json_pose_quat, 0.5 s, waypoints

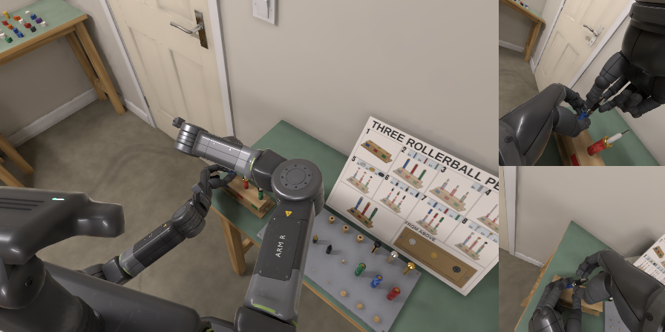R 566 6 102, 0 -1 -100, 83 -55 0, 20, tips 15 30 125, 24 64 125, 6 65 126, -10 39 62, -21 39 57. L 563 7 59, 73 -61 -30, -64 -77 0, 10, tips 16 -33 124, 24 -58 125, 6 -59 125, -10 -43 56, -22 -42 51. Base. Camera 17 -259 868, 57 21 -79, 29 -96 -5
{"right": {"position": [0.566, 0.006, 0.102], "rotation": [0.003, 0.880, 0.474, -0.002], "gripper": 0.020, "thumb": [0.015, 0.030, 0.125], "index": [0.024, 0.064, 0.125], "middle": [0.006, 0.065, 0.126], "ring": [-0.010, 0.039, 0.062], "little": [-0.021, 0.039, 0.057]}, "left": {"position": [0.563, 0.007, 0.059], "rotation": [0.203, 0.760, -0.274, 0.554], "gripper": 0.010, "thumb": [0.016, -0.033, 0.124], "index": [0.024, -0.058, 0.125], "middle": [0.006, -0.059, 0.125], "ring": [-0.010, -0.043, 0.056], "little": [-0.022, -0.042, 0.051]}, "base": [0.000, 0.000, 0.000]}

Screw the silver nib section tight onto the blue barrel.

{"right": {"position": [0.565, 0.006, 0.102], "rotation": [-0.002, 0.535, 0.845, -0.001], "gripper": 0.019, "thumb": [0.015, 0.029, 0.125], "middle": [0.006, 0.063, 0.125], "ring": [-0.010, 0.040, 0.066], "little": [-0.021, 0.039, 0.060]}, "left": {"gripper": 0.000, "thumb": [0.016, -0.043, 0.121], "index": [0.023, -0.054, 0.124], "middle": [0.005, -0.052, 0.122]}}
